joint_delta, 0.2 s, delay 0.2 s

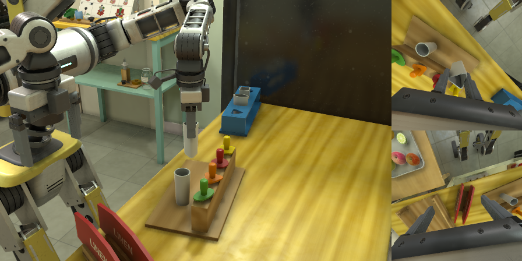R joints 113 62 -81 123 -64 108 -114, 321 -235 1110, 0 0 -100, 0 100 0, 110. L joints 115 33 -108 106 108 -81 102, 412 113 1015, 0 1 -100, -55 84 0, 34. Torso joints 405. Base. Camera 903 -721 1497, -44 78 -45, 87 50 0

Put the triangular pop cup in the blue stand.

R502499501498502502500500 L551644469541505457556492 T498 B500500500
